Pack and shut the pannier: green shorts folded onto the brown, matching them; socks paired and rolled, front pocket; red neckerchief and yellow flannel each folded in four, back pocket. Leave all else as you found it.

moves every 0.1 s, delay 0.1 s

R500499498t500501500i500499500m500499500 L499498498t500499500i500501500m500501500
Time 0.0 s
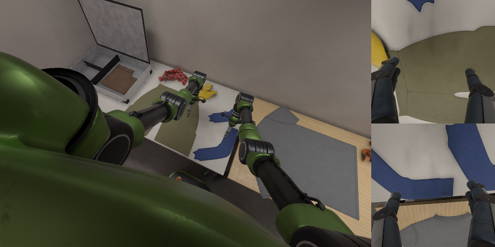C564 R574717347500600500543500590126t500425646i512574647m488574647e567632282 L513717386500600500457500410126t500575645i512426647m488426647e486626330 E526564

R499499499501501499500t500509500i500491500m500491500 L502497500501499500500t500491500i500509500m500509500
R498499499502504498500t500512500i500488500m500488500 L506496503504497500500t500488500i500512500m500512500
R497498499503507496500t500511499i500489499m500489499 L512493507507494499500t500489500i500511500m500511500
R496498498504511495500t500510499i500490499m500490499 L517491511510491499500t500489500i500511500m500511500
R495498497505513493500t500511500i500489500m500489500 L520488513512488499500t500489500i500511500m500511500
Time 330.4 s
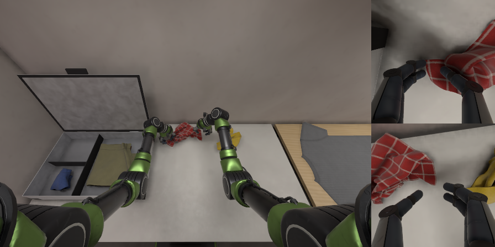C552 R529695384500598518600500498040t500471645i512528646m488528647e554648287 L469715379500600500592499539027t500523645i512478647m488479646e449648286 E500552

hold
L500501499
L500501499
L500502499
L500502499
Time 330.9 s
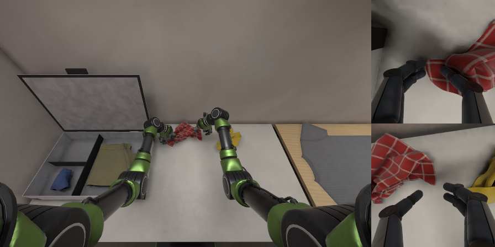C552 R529695384500598518600500498040t500471645i512528646m488528647e554648287 L469716379500600500592499539027t500523645i512478647m488479646e449648286 E500552

hold
L500501499
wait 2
Lt500496500i500505500m500504500
hold
Lt500496500i500505500m500504500
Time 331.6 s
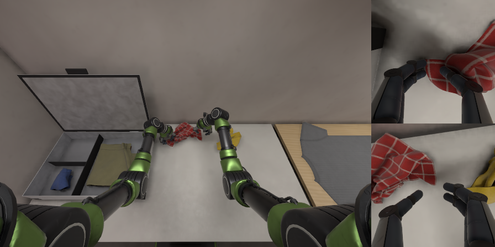C552 R529695384500598518600500498040t500471645i512528646m488528647e553648288 L469717380501600501592499539022t500520645i512481647m488481646e449648287 E500552

Lt500496500i500505500m500504500
Lt500496500i500505500m500504500
Lt500496500i500505500m500504500
Lt500496500i500505500m500504500
L500501499t500496501i500506500m500504501
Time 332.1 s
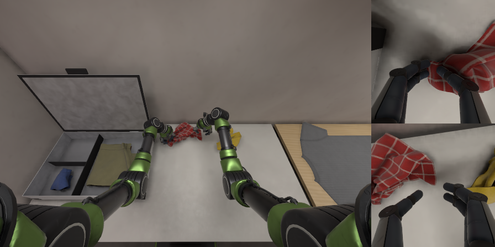C552 R529695384500598518600500498040t500471645i512528646m488528647e553648287 L469717380501600501592499539011t500515645i512487647m488486646e449648287 E500552

Lt500496500m500504500
Lt500496500i500506500m500505500
Lt500495500i500506500m500506500
Li500506500m500505500
L500501498t500496501i500506500m500506500
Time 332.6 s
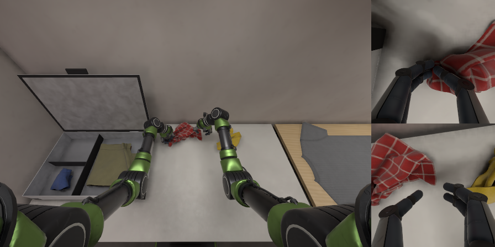C552 R529695384500598518600500498040t500471645i512528646m488528647e553648288 L469717380501600501592499539000t500509645i512494647m488492647e449648287 E500552

L500501498t500495500m500506499
Lt500498499i500503498m500502499
Lt500488494i500512494m500510495
L500501498t500478488i500520490m500518491
L500501498t500471482i500525486m500524487
hold
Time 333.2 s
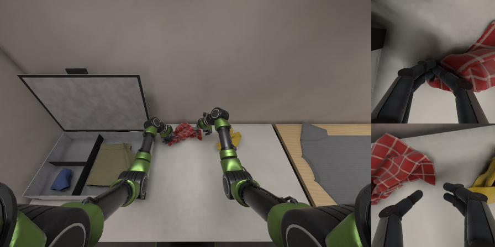C552 R529695384500598518600500498040t500471645i512528646m488528647e553648288 L469716380501600501592499539000t500507645i512498647m488495647e449648287 E500552

hold
hold
Li500518489
L500501499
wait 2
L500496498501500500500
L500493496502500501500
L499488493503500501500
